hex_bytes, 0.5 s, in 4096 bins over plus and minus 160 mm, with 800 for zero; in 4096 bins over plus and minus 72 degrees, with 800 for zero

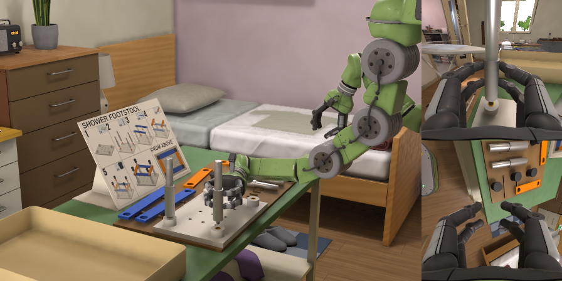R 385 536 1933, -37 91 21, -74 -42 53, 32, tips 18 -24 147, 18 24 146, -18 24 146, -18 -24 146. L 27 610 1497, -32 1 -95, -95 2 32, 21, tips 18 18 146, 18 -19 146, -18 -19 146, -18 18 145. Base. Camera 741, 0 29 96, 100 -1 0

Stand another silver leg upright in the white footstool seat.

800800800800800800BE48008008008008008008008008008008008007DD7FF813800800800F36800800800800800800800800800800800800800800800
